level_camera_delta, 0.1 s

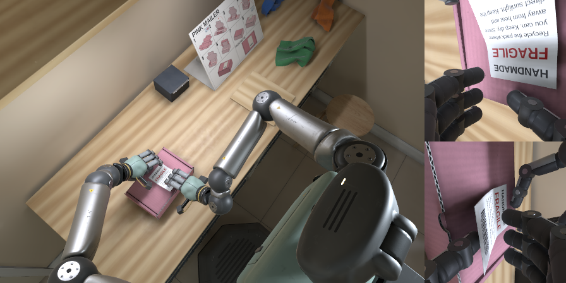R -86 1062 307, -69 57 45, -47 -82 32, 20, tips 0 -22 145, 23 16 146, 0 16 147, -23 16 146. L -173 1078 376, 46 76 45, -55 65 -53, 23, tips 0 21 145, 23 -20 146, 0 -20 146, -23 -20 146. Base. Camera 1999, 5 91 40, 100 -5 0

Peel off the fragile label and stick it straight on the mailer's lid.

R519499487500500500496t500504499i500500500m500500500r500500500 L500506498499500500517t500517503i500500500m500499500r500500500 B500500500
